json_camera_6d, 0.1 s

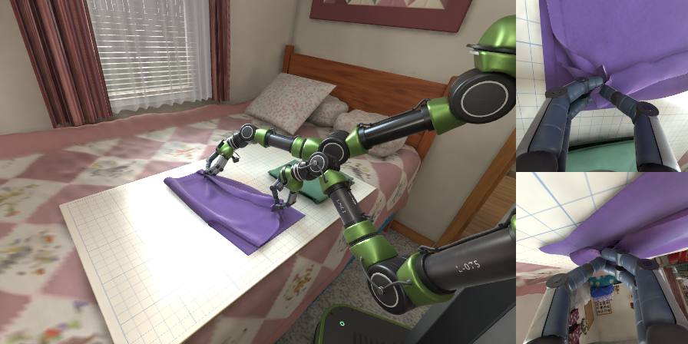R -206 -2 1026, -60 79 -13, 61 35 -71, 0, tips 0 -4 140, 12 8 144, -12 7 144. L 72 110 887, -32 76 56, -70 -59 40, 0, tips 0 5 140, 12 -7 144, -12 -8 144. Base. Camera 614, 9 -84 -53
{"right": {"position": [-0.206, -0.002, 1.026], "rotation": [0.507, 0.510, 0.695, 0.614, 0.352, -0.706], "gripper": 0.000, "thumb": [0.000, -0.004, 0.140], "index": [0.012, 0.008, 0.144], "middle": [-0.012, 0.007, 0.144]}, "left": {"position": [0.072, 0.110, 0.887], "rotation": [-0.635, 0.262, -0.727, -0.701, -0.591, 0.400], "gripper": 0.000, "thumb": [0.000, 0.005, 0.140], "index": [0.012, -0.007, 0.144], "middle": [-0.012, -0.008, 0.144]}, "base": [0.000, 0.000, 0.000]}

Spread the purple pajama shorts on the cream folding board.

{"right": {"position": [-0.204, -0.004, 1.027], "rotation": [0.490, 0.527, 0.695, 0.617, 0.353, -0.703], "gripper": 0.000, "thumb": [0.000, 0.016, 0.128], "index": [0.012, -0.012, 0.134], "middle": [-0.012, -0.011, 0.134]}, "left": {"position": [0.083, 0.110, 0.899], "rotation": [-0.634, 0.201, -0.747, -0.673, -0.620, 0.404], "gripper": 0.000, "thumb": [0.000, -0.016, 0.128], "index": [0.012, 0.011, 0.134], "middle": [-0.012, 0.013, 0.133]}, "base": [0.000, 0.000, 0.000]}
